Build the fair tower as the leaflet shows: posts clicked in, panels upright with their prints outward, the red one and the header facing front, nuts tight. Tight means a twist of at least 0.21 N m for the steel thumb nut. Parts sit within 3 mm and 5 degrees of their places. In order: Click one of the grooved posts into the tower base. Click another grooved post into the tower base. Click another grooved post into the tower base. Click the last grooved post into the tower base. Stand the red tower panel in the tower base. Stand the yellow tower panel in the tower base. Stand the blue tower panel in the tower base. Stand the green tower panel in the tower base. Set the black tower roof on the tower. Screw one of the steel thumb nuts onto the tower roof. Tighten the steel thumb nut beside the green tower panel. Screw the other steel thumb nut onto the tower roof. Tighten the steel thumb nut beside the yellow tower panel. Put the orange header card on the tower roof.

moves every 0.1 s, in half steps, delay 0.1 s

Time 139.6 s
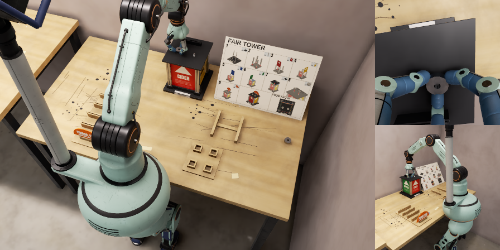C555 R484755534500600500467500594023t500480646i517510645m483510646e461652460

R500498500500616500500t500515492i482490489m519487488
R500498500500618500500
R500498498500620500500
R499498498500620500500t500516492i480489488m520486487
R498498500500618502500t500517491i479489487m521486486
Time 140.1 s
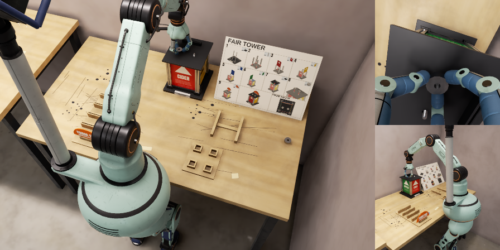C555 R484755534500600500562500579023t500480645i517509645m483510646e461652460

R500498500501618502500
R500498500500618500500
R498498500500618500500t500518491i479488487m522485485
R498498500500616500500
R500498500500618500500
